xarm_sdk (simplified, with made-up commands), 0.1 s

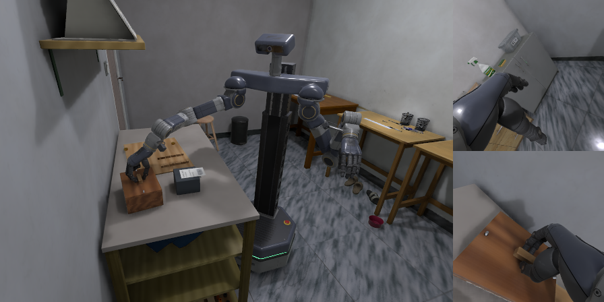R 714 -357 98, 2 -2 -100, 82 -58 3, 19, tips 15 30 123, 23 64 125, 6 63 124, -10 43 56, -22 41 51. L 341 419 172, 20 4 -98, -96 -17 -20, 96, tips 15 12 123, 21 -106 124, 4 -106 125, -13 -107 122, -28 -104 102. Base. Camera 1359 373 680, -81 -39 -44, -45 89 3
right.set_servo_cartesian([714.4, -356.8, 98.0, 178.5, 0.4, 54.7])
right.set_gripper_position(167)
right.move_thumb(14.8, 29.7, 123.2)
right.move_index(23.2, 63.8, 124.9)
right.move_middle(6.0, 63.4, 124.3)
right.move_ring(-10.1, 43.3, 55.9)
right.move_little(-21.8, 41.5, 51.1)
left.set_servo_cartesian([341.1, 419.3, 171.7, -168.3, 0.0, -80.1])
left.set_gripper_position(850)
left.move_thumb(15.0, 12.0, 123.1)
left.move_index(21.1, -105.7, 124.2)
left.move_middle(4.0, -106.2, 125.3)
left.move_ring(-12.5, -106.9, 121.5)
left.move_little(-28.1, -104.4, 102.2)
base.move(0.0, 0.0, 0.0)

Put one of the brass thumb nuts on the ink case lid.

right.set_servo_cartesian([713.9, -358.2, 109.2, 178.4, 0.4, 54.7])
right.set_gripper_position(187)
right.move_thumb(14.8, 28.7, 124.2)
right.move_index(22.9, 65.1, 125.2)
right.move_middle(6.0, 64.7, 124.7)
right.move_ring(-10.1, 43.3, 58.9)
right.move_little(-20.8, 39.5, 54.1)
left.set_servo_cartesian([340.9, 419.2, 171.9, -168.3, 0.0, -80.1])
base.move(0.0, 0.1, 0.0)
